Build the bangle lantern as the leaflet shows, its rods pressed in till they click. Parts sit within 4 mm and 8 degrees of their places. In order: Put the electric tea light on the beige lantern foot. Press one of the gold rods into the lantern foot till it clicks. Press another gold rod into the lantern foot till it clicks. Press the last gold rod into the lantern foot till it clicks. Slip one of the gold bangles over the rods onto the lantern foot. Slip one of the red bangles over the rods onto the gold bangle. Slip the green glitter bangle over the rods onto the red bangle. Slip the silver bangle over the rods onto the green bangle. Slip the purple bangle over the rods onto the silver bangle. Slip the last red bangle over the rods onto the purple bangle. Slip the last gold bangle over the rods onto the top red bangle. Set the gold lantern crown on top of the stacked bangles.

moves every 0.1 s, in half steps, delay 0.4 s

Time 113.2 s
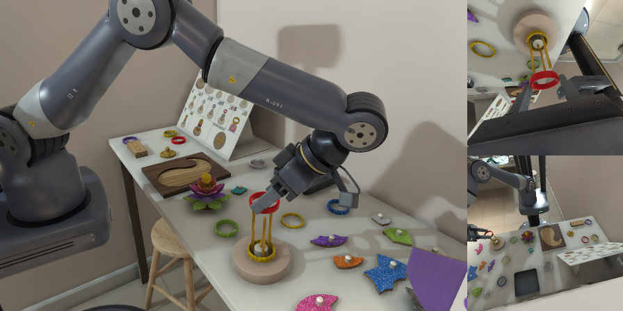C526 R514583372447579531450500413058e471501373

R498550501
R497564500
R499572498
R497570500
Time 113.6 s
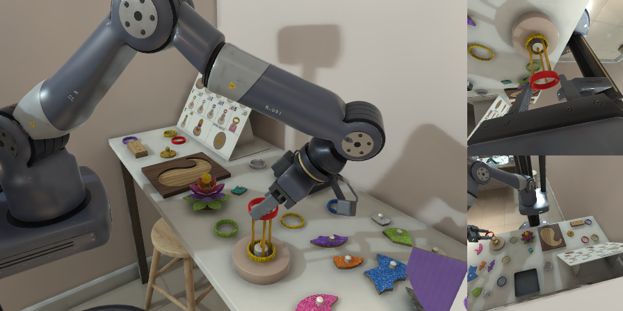C526 R514587371447579531450500413058e472504372

R498558501
R498536501
R500518500
R497506500
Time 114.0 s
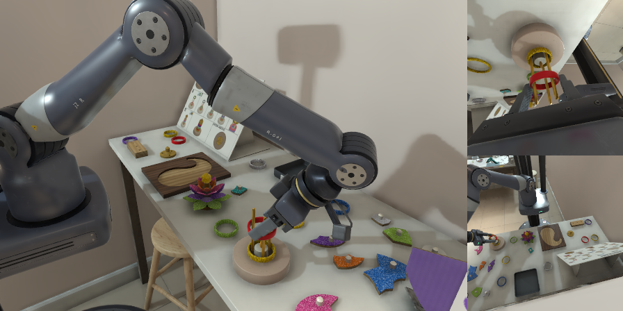C526 R514602371446579531451500413058e477511371

hold
hold
R497500500500500500500
R497500500500500500515
